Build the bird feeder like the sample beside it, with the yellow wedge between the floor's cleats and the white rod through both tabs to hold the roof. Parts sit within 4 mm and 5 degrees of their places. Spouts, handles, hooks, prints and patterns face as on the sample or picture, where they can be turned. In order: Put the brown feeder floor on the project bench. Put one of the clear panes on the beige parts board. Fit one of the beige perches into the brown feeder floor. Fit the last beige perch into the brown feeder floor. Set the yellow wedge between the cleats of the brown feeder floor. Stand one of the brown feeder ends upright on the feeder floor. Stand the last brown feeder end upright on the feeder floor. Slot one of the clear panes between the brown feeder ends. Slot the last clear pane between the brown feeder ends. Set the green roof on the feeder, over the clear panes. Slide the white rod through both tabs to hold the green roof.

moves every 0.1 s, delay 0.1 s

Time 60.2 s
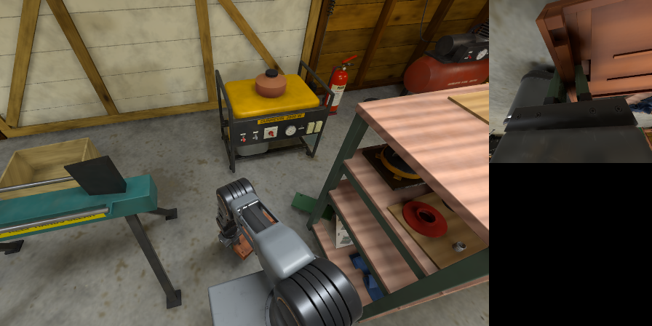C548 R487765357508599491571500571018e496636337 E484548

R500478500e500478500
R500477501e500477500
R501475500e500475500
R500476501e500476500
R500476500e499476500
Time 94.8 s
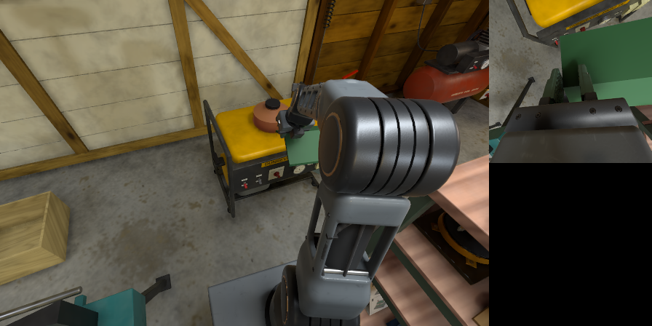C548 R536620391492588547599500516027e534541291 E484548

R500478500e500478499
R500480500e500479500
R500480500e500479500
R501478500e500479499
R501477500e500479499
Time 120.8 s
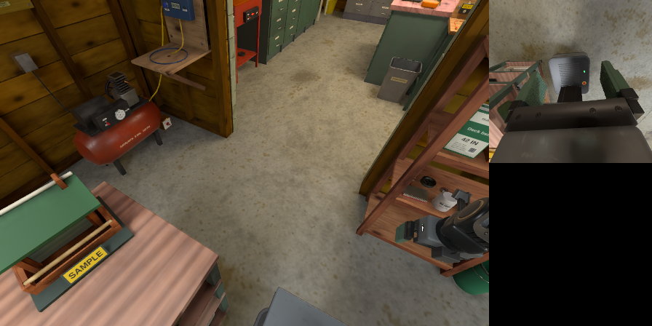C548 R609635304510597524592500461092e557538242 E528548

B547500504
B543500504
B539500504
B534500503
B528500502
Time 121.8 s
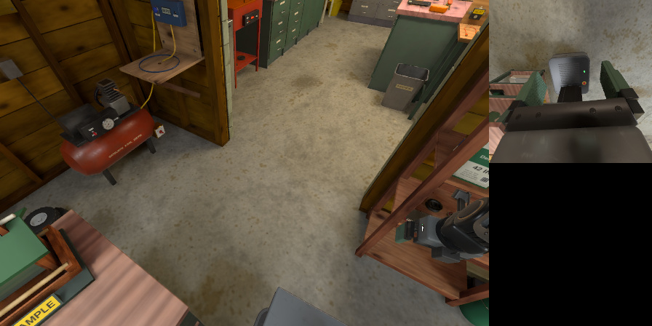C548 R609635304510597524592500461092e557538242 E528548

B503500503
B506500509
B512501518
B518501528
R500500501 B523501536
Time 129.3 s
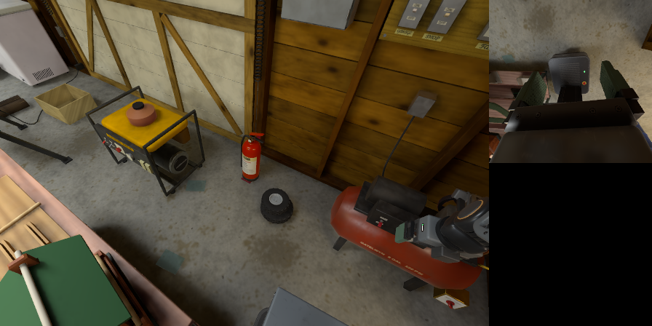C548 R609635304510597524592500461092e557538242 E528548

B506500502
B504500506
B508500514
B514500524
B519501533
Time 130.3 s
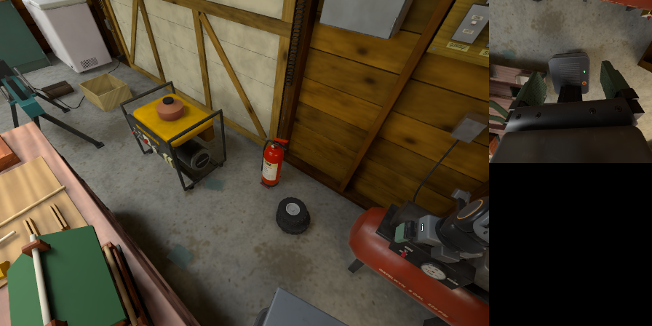C548 R609635304510597524592500461092e557538243 E528548

B543503571
B547503576
B548504578
B550504582
B551504584
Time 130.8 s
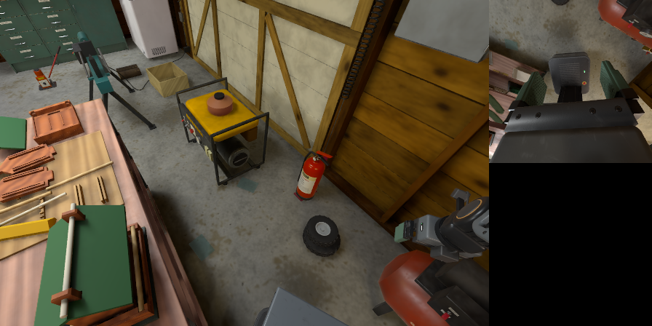C548 R609635305510597524592500461092e557538243 E528548

B552504583
B552504585
B551504584
B549504581
B547504578
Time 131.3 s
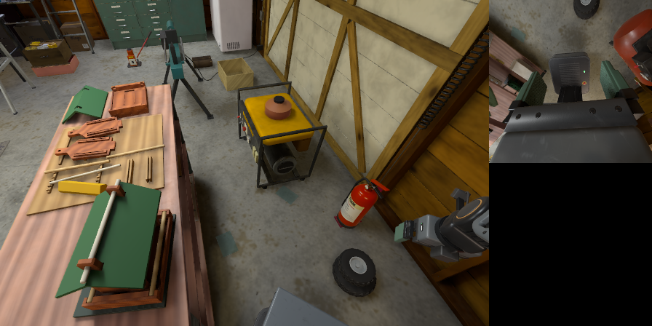C548 R609635305510597524592500461092e557538243 E528548

B546504574
B543504569
B539503562
B535503555
B531502549
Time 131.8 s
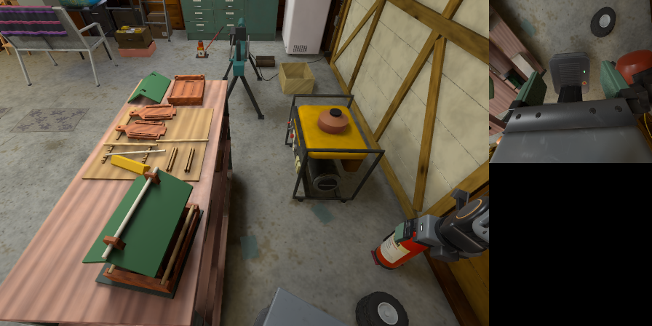C548 R609635304510597524592500461092e557538242 E528548

B526502543
R500500499 B522502535
B517502527
B512501518
B506501510
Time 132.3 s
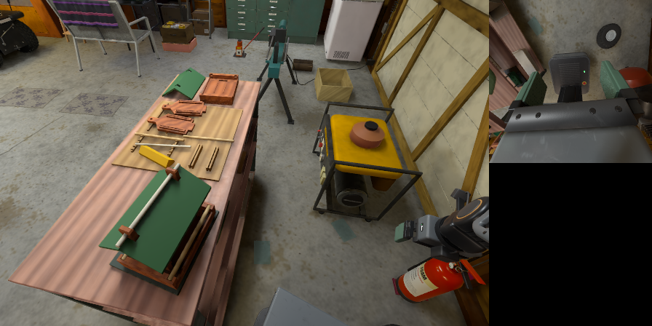C548 R609635304510597524592500461092e557538242 E528548

R500499498 B505501508
B511501516
B524502532
B537503546
R500501503 B547503553
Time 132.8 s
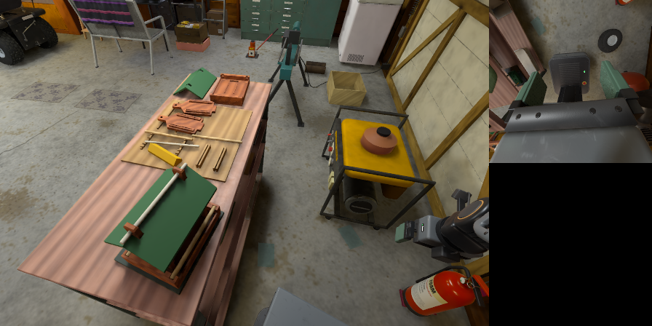C548 R609635304510596524592500461092e557538243 E528548

B554503558
B557504564
B555504565
B550503558
B543502547
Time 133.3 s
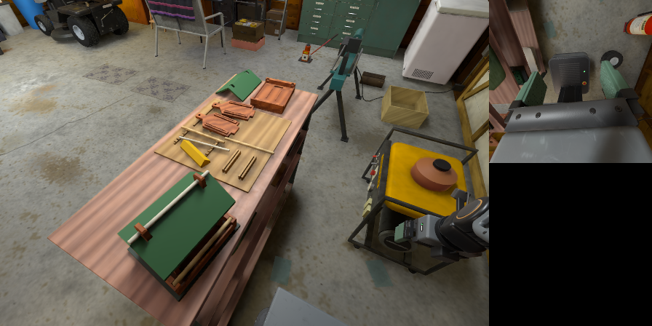C548 R609635304510597524592500461092e557538242 E528548

B532501534
B519500519
R500499498
hold
hold
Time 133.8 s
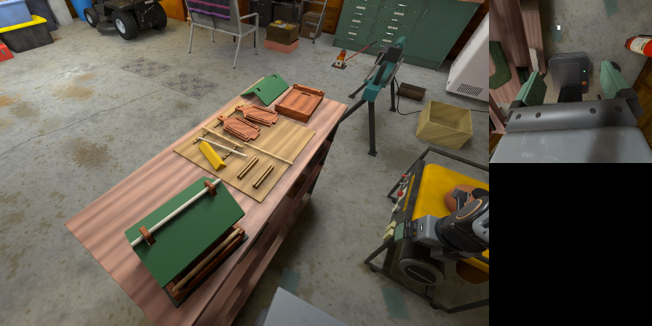C548 R609635304510597524592500461092e557538242 E528548

hold
hold
hold
hold
hold
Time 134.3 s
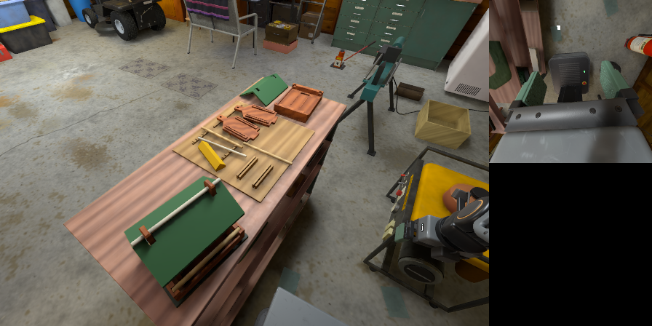C548 R609635304510597524592500461092e557538243 E528548

hold
hold
R500501500
R500504500e500504500
R500508500e500508500
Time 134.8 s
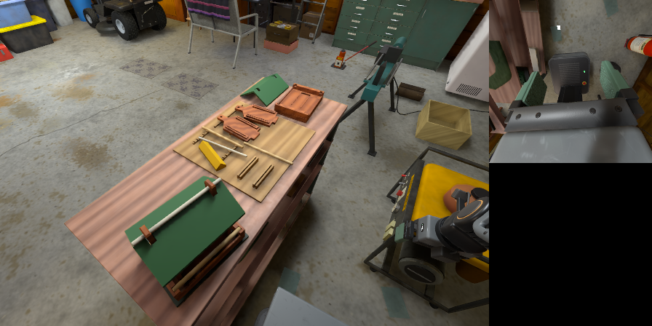C548 R609635304510597524592500461092e557538243 E528548

R500511500e500512500
R500513500e500514500
R500517500e499518499
R500520500e499521499
R500523500e500522500
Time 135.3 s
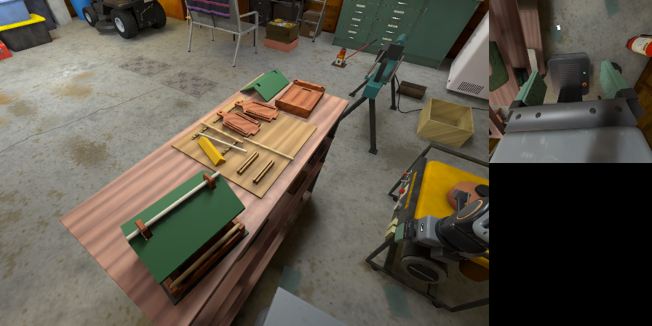C548 R609635304510597524592500461092e557537243 E528548

R500525500e502522502
R500527500e503522503
R500524500e501522501
R500522500e500522500
R500520500e499522499
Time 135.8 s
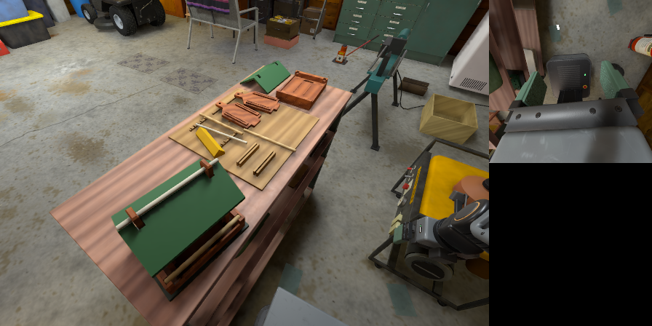C548 R609637304510597524592500461092e558537243 E528548

R500523500e500522500
R500523500e500522500
R500521500e500522500
R500520500e500521499
R500520500e500521500
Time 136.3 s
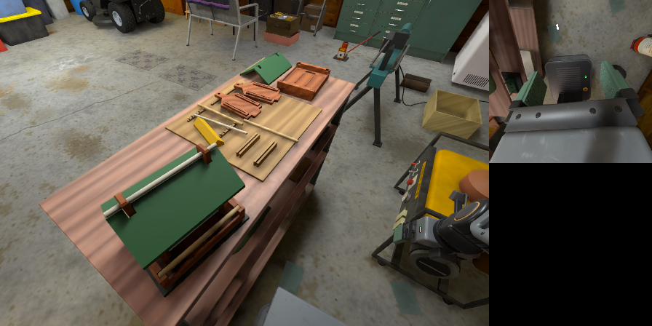C548 R609637304510597524592500461092e558538243 E528548

R500522500e500521500
R500521500e500521500
R500521500e500521500
R500520500e500521499
R500522500e500521500
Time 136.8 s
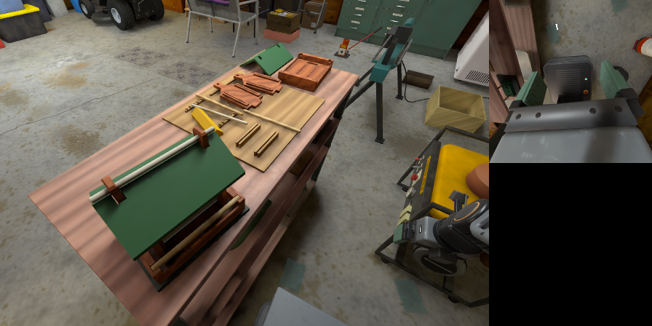C548 R609637304510597524592500461092e558537243 E528548

R500521500e500521500
R500521500e500521500
R500520500e500521499
R500520500e499521499
R500521500e500521500
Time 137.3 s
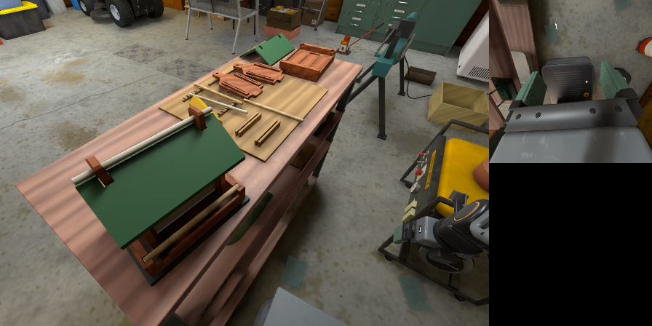C548 R609637304510597524592500461092e558537243 E528548

R500521500e500521500
R500521500e500521500
R500520500e499521499
R500521500e500521500
R500522500e501521501
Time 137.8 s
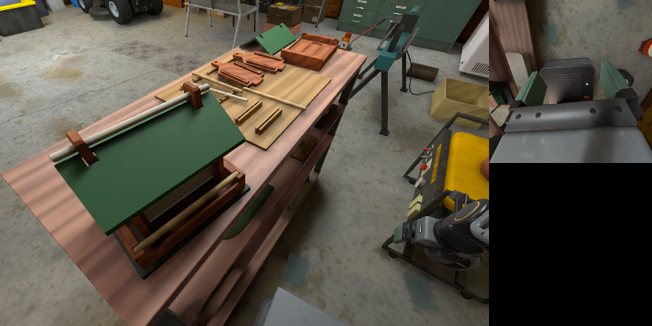C548 R609637304510597524592500461092e558537243 E528548

R500521500e500521500
R500521500e500521499
R500520500e500521499
R500521500e500521500
R500521500e500521500
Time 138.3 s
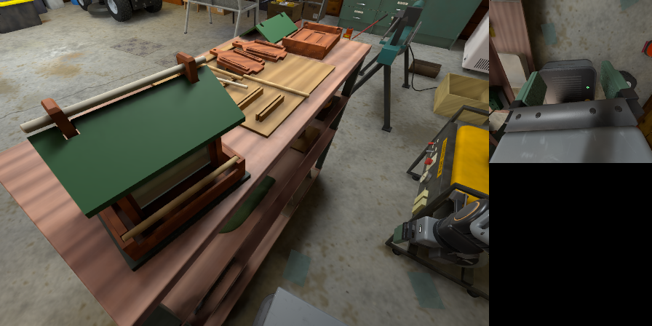C548 R609637304510597524592500461092e558537243 E528548

R500522500e500521500
R500521500e500521500
R500520500e500521499
R501520500e500521500
R500521500e500521500
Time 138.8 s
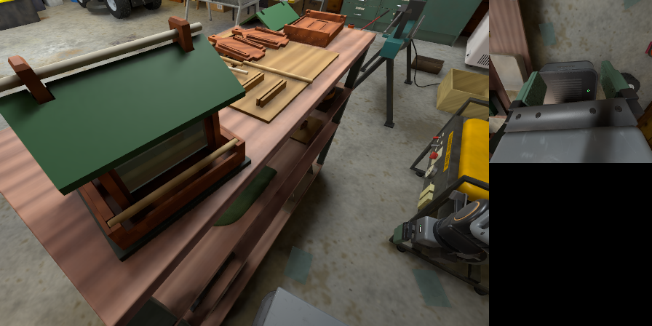C548 R609637304510597524592500461092e558537243 E528548

R500521500e500521500
R500519500e499521499
R500516500e497521497
R500512499e497517497
R500509500e499511499
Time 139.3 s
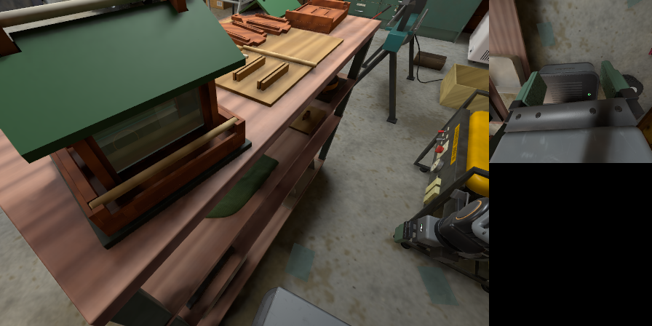C548 R609635304510597524592500461092e557537243 E528548

R501505500e500505500
R500503500
hold
hold
R500501501
R501504505
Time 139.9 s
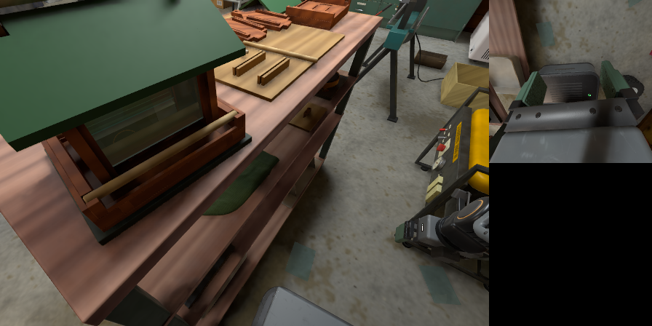C548 R609635304510597524592500461092e557538242 E528548

R502508511499500501500
R504516521498501502500
R504524530497501502500
R502532537497501502500
R500537539497501502500
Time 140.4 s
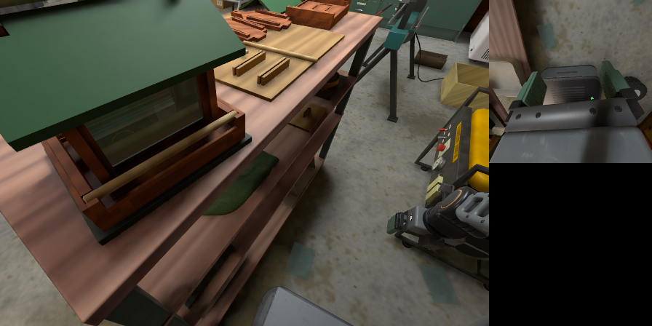C548 R611643315508598521592501460092e564540252 E528548

R497541539497502502500
R494543537497502502500
R491544534497501501500
R489545532498501501500
R486546528498501501500
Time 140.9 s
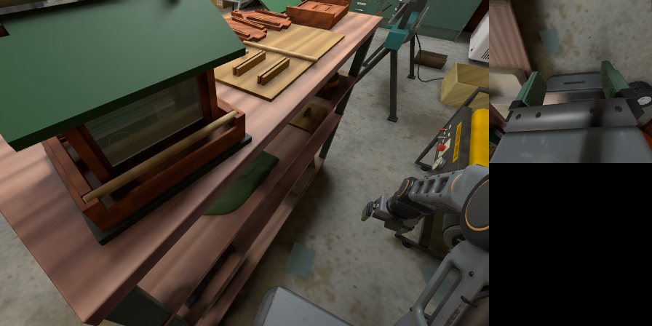C548 R608665334505599514591501458092e576552275 E528548

R484548526497501501500
R482549523497500501500
R481550520498500501500
R480549516498501501500
R478550514498501501500
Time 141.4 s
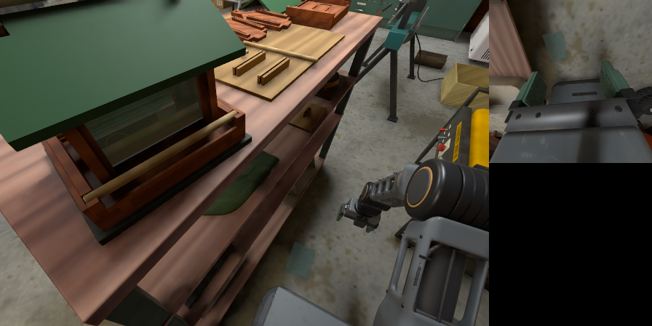C548 R599690346503600509590501457092e578570295 E528548

R477550510498500500500
R476551507498500500500
R475550504498500501500
R474550501498501501500
R474550498498501500500
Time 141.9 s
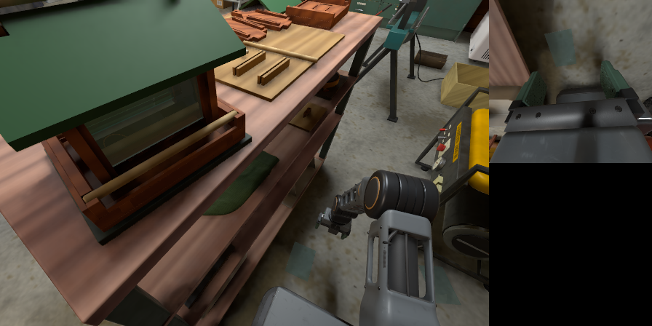C548 R587717351502600504590500456092e574592308 E528548

R474550495498500500500
R474549492498500500500
R475547490498500500500
R477544487
R480538487499500500500
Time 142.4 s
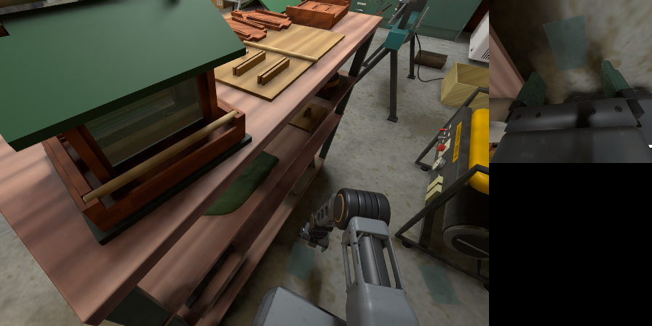C548 R573743347503600500589498455092e567614314 E528548

R485527490
R491516494499500500500
R496507497
hold
hold
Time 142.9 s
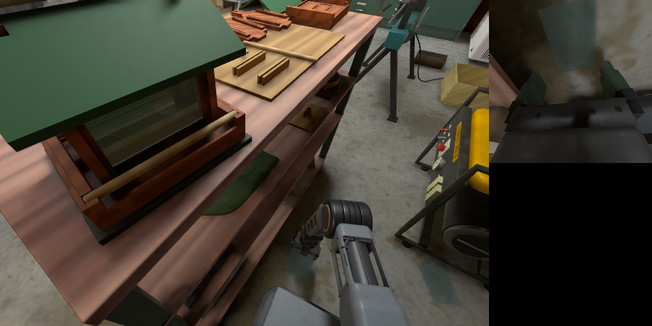C548 R568753344503600498589497455092e562625315 E528548

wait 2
R500500500
R500505500e500505500
R500512500e501512500
R500520499e501520500
R500525500e501525500
R500528500e500528499
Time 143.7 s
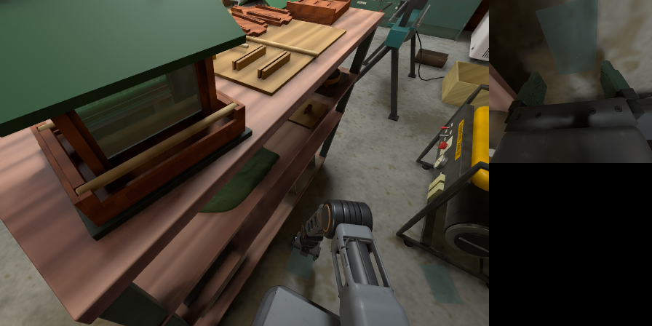C548 R568754344503600498589497455092e562625315 E528548

R500524500e500524500
R500521500e501521500
R500521500e501521500
R500519500e501519500
R500513500e501513501
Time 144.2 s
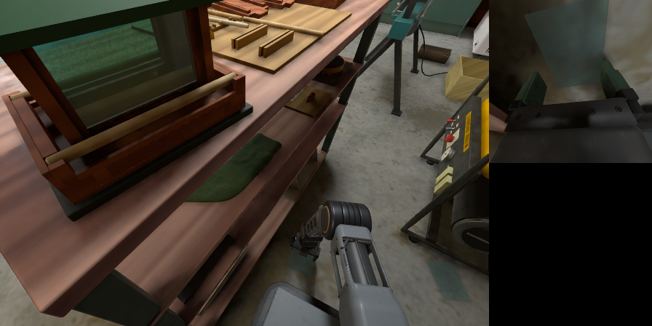C548 R568755344503600498589497455092e562626314 E528548

hold
hold
R500499501
hold
hold
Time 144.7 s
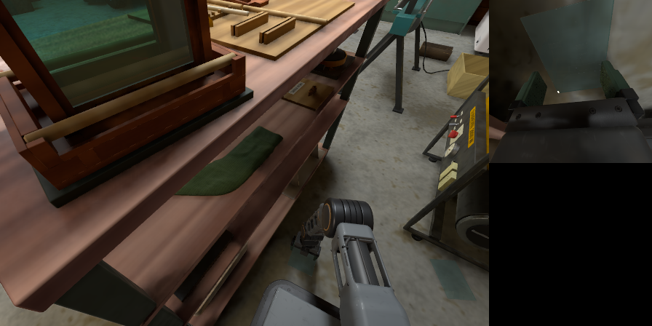C548 R568753344503600499589497455092e562624315 E528548

R500501500
R500503501500500501500
R500505501
R500506501501500501500
R500506501
R500506501
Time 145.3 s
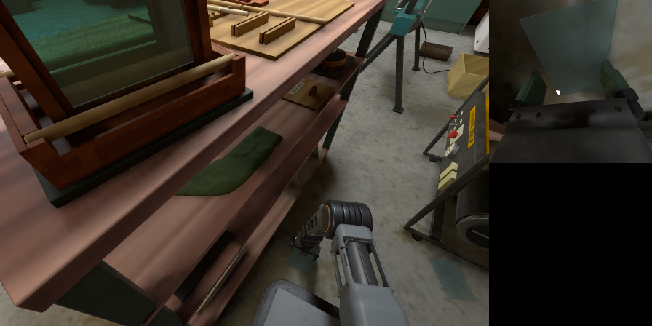C548 R568755344502600499589498455092e563626314 E528548

R500506500
R500506500
R500505501
R500505501
R500505500
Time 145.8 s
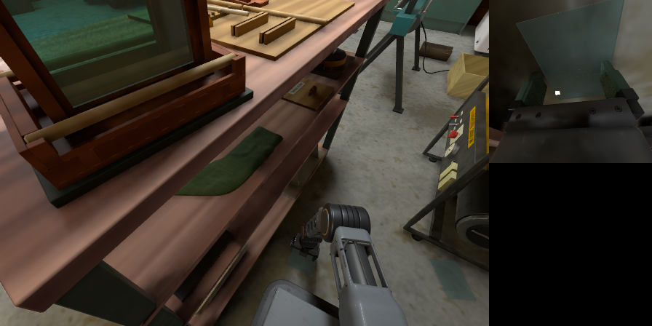C548 R568758344501600499589499455092e563629314 E528548

R500504500
R500504500
R500504500
R500504499
hold
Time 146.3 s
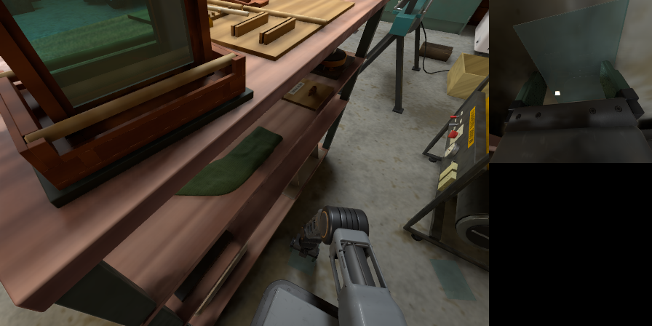C548 R568759345502600499589498455092e563632314 E528548

R500504499
hold
hold
R500504499501501502497
hold
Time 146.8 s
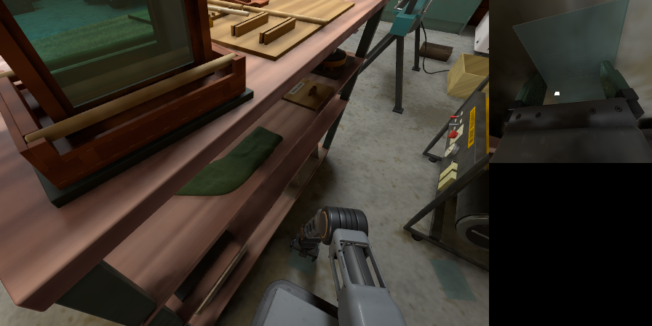C548 R568760345502600499589497455092e562632314 E528548

R500504499501500502500
R500505499501500502496
hold
hold
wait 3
R500504499501500503500
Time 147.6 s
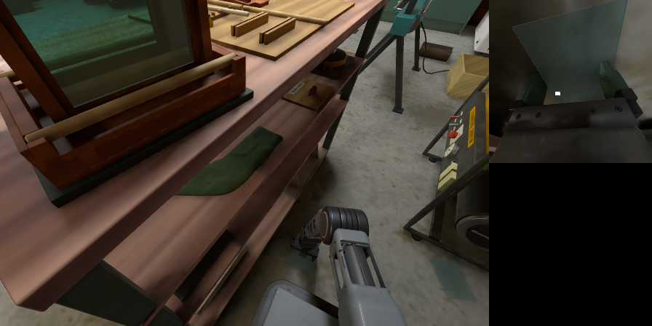C548 R568759345502600499589498455090e563632314 E528548

R499503499502500505500
R499503499503500506500
R499502499503500507500
R500501499504500508500
R500501499504500508500
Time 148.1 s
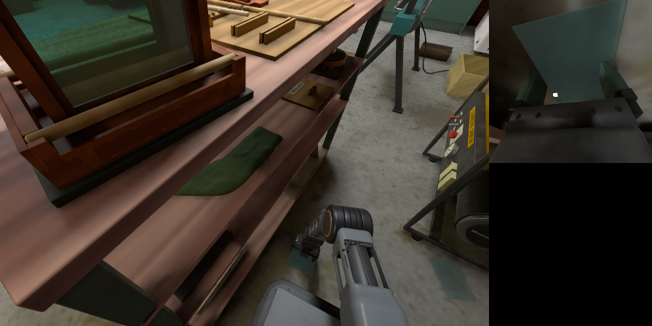C548 R568758345495600502589505455090e565631313 E528548

R500501499504500508500
R500502500503500507500
R500502500503500506500
hold
hold
